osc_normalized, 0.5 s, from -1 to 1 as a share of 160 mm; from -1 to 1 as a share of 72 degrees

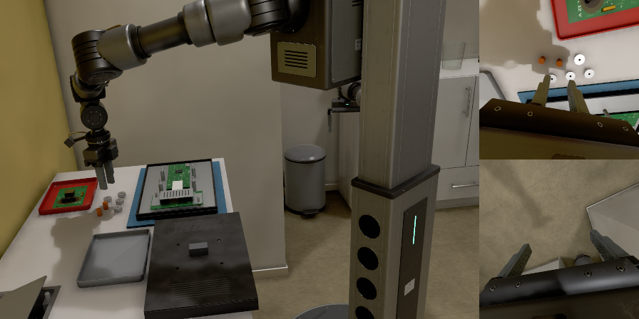R 425 -503 25, 0 0 -100, 74 68 0, 110. L 538 465 87, 0 -1 -100, 57 -82 1, 32. Base. Camera -702 972 645, 72 -59 -37, -65 -76 -6

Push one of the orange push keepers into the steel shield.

[0.000, 0.000, 0.000, 0.000, 0.000, 0.000, -1.00, 0.044, 0.046, -0.169, 0.004, 0.002, 0.229, 0.42, 0.000, 0.000, 0.000]
